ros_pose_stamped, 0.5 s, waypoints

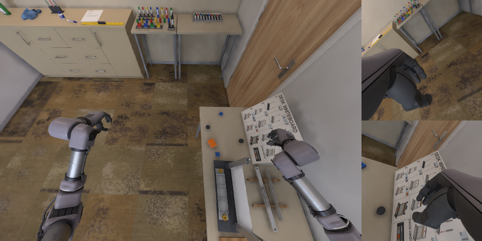R 426 -484 254, 7 -3 -100, 86 -51 7, 24, tips 15 28 125, 22 66 125, 5 67 125, -11 40 66, -27 38 59. L 501 400 286, 1 0 -100, -100 0 -1, 33, tips 15 -22 124, 23 -71 126, 5 -71 126, -11 -40 66, -27 -38 59. Base. Head 0 63. Camera 223 0 885, 45 0 -89, 0 -100 0
right_pose: {position: {x: 0.4261, y: -0.4837, z: 0.2542}, orientation: {x: 0.867, y: 0.496, z: 0.021, w: 0.029}}
right_gripper: {position: 0.0237}
right_thumb: {thumb_x: 0.0151, thumb_y: 0.0277, thumb_z: 0.1245}
right_index: {index_x: 0.0222, index_y: 0.0663, index_z: 0.1254}
right_middle: {middle_x: 0.0050, middle_y: 0.0665, middle_z: 0.1252}
right_ring: {ring_x: -0.0113, ring_y: 0.0398, ring_z: 0.0662}
right_little: {little_x: -0.0271, little_y: 0.0377, little_z: 0.0591}
left_pose: {position: {x: 0.5014, y: 0.4004, z: 0.2864}, orientation: {x: -0.707, y: 0.707, z: -0.001, w: 0.003}}
left_gripper: {position: 0.0335}
left_thumb: {thumb_x: 0.0149, thumb_y: -0.0223, thumb_z: 0.1242}
left_index: {index_x: 0.0226, index_y: -0.0708, index_z: 0.1256}
left_middle: {middle_x: 0.0050, middle_y: -0.0707, middle_z: 0.1257}
left_ring: {ring_x: -0.0113, ring_y: -0.0404, ring_z: 0.0659}
left_little: {little_x: -0.0271, little_y: -0.0377, little_z: 0.0594}
base: {forward: 0.0000, left: 0.0000, turn_left: 0.000}
head: {pan: 0.000, tilt: 1.100}

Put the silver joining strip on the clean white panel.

right_pose: {position: {x: 0.2846, y: -0.5277, z: 0.1618}, orientation: {x: 0.972, y: 0.234, z: 0.012, w: 0.034}}
right_gripper: {position: 0.0238}
right_thumb: {thumb_x: 0.0151, thumb_y: 0.0282, thumb_z: 0.1245}
right_index: {index_x: 0.0218, index_y: 0.0661, index_z: 0.1254}
right_middle: {middle_x: 0.0050, middle_y: 0.0667, middle_z: 0.1252}
right_ring: {ring_x: -0.0115, ring_y: 0.0398, ring_z: 0.0655}
right_little: {little_x: -0.0274, little_y: 0.0381, little_z: 0.0590}
left_pose: {position: {x: 0.5011, y: 0.4005, z: 0.2863}, orientation: {x: -0.707, y: 0.707, z: -0.001, w: 0.004}}
left_thumb: {thumb_x: 0.0150, thumb_y: -0.0216, thumb_z: 0.1241}
left_index: {index_x: 0.0230, index_y: -0.0702, index_z: 0.1257}
left_middle: {middle_x: 0.0050, middle_y: -0.0708, middle_z: 0.1257}
left_ring: {ring_x: -0.0115, ring_y: -0.0405, ring_z: 0.0655}
left_little: {little_x: -0.0273, little_y: -0.0376, little_z: 0.0595}
base: {forward: 0.0001, left: 0.0001, turn_left: 0.000}
